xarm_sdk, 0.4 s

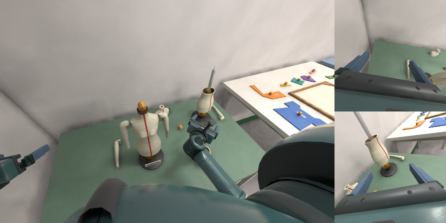R 428 -356 910, 61 -72 -33, -78 -61 -12, 102. L 442 314 1028, 82 -8 -57, -9 -100 1, 110. Base. Head -21 45. Camera 105 -29 1402, 66 -25 -71, -36 -93 0
right.set_servo_cartesian([428.3, -355.7, 910.0, -159.9, -69.1, -71.1])
right.set_gripper_position(790)
left.set_servo_cartesian([442.0, 313.8, 1027.7, 178.9, -55.5, -4.2])
left.set_gripper_position(850)
base.move(0.0, 0.0, 0.0)
head.move(-21.0, 44.9)

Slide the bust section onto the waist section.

right.set_servo_cartesian([346.5, -311.9, 869.6, -165.8, -62.2, -59.0])
left.set_servo_cartesian([441.8, 314.1, 1027.0, 178.9, -55.4, -4.2])
base.move(-0.1, -0.2, 0.0)
